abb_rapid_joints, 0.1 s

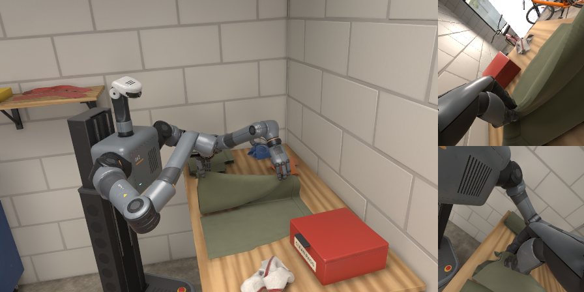R joints 65 52 -40 128 117 -73 -30, 358 41 216, -6 13 -99, -45 88 14, 0, tips 15 37 124, 24 52 125, 6 52 125, -13 48 121. L joints 46 46 -21 94 72 -80 -29, 663 204 146, 16 8 -98, -47 88 -1, 0, tips 16 -36 125, 24 -51 125, 6 -53 126, -13 -48 121. Torso joints 565. Base. Camera 849 -1147 844, -30 88 -37, 95 30 -6
T_ROB_R: MoveAbsJ [65.0,51.5,-40.4,127.6,117.5,-72.8,-30.0], vmax, fine, tool0;
T_ROB_R: g_MoveTo 0.0;
T_ROB_R: Set_thumb [14.9,36.7,123.8];
T_ROB_R: Set_index [23.9,51.8,125.4];
T_ROB_R: Set_middle [5.6,52.2,124.8];
T_ROB_R: Set_ring [-12.7,48.4,120.9];
T_ROB_L: MoveAbsJ [46.2,46.4,-20.9,93.6,72.0,-80.1,-29.4], vmax, fine, tool0;
T_ROB_L: g_MoveTo 0.0;
T_ROB_L: Set_thumb [16.0,-35.7,124.6];
T_ROB_L: Set_index [23.8,-51.3,125.2];
T_ROB_L: Set_middle [5.6,-52.5,126.4];
T_ROB_L: Set_ring [-12.6,-47.7,121.4];
Set_torso [565.3];
Set_base [0.0,0.0,0.0];

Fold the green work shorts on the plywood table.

T_ROB_R: MoveAbsJ [60.2,55.1,-39.0,127.0,119.8,-73.4,-36.7], vmax, fine, tool0;
T_ROB_R: Set_thumb [22.9,78.3,100.5];
T_ROB_R: Set_index [21.9,26.6,112.3];
T_ROB_R: Set_middle [5.6,39.8,117.9];
T_ROB_R: Set_ring [-12.2,48.5,120.5];
T_ROB_L: MoveAbsJ [46.3,44.5,-23.3,93.5,67.9,-77.3,-26.7], vmax, fine, tool0;
T_ROB_L: Set_thumb [23.4,-79.4,100.8];
T_ROB_L: Set_index [21.9,-25.7,112.3];
T_ROB_L: Set_middle [5.6,-36.2,117.3];
T_ROB_L: Set_ring [-12.1,-47.6,121.3];
Set_torso [566.6];
